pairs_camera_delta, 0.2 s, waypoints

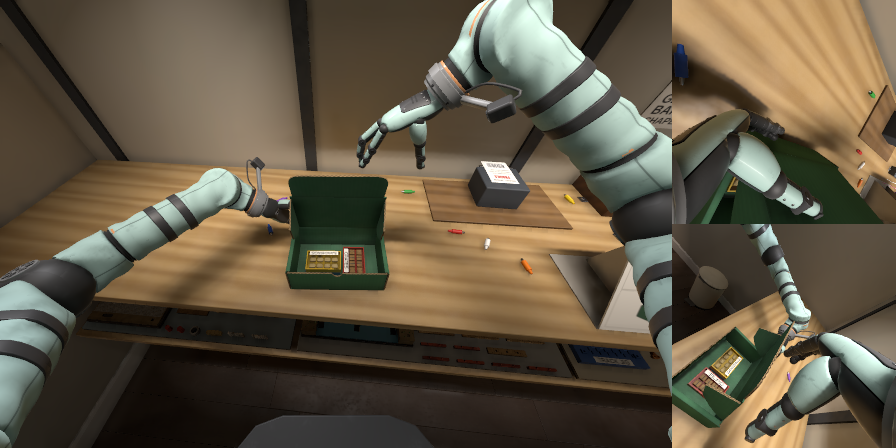R 95 -106 412, -1 64 77, -100 -6 3, 81, tips 13 -10 103, 18 89 104, 4 89 105. L -59 -20 582, 99 12 -7, -1 -44 -90, 81, tips 12 10 103, 18 -87 105, 3 -89 106. Base. Head 0 39. Camera 1362, 0 -68 -73

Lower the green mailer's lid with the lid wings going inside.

R: position x=-45 y=+1 z=+2 rotation rx=-0.8 ry=+0.6 rz=+3.0 grip=-1 thumb thumb_x=+0 thumb_y=+0 thumb_z=+0 index index_x=+0 index_y=+0 index_z=+0 middle middle_x=+0 middle_y=+0 middle_z=+0 | L: position x=-1 y=-1 z=+0 grip=-1 thumb thumb_x=+0 thumb_y=+0 thumb_z=+1 index index_x=+0 index_y=-2 index_z=-1 middle middle_x=+0 middle_y=+1 middle_z=+0 | base forward=+0 left=+0 turn_left=+0.0 | head pan=+0.7 tilt=-0.1
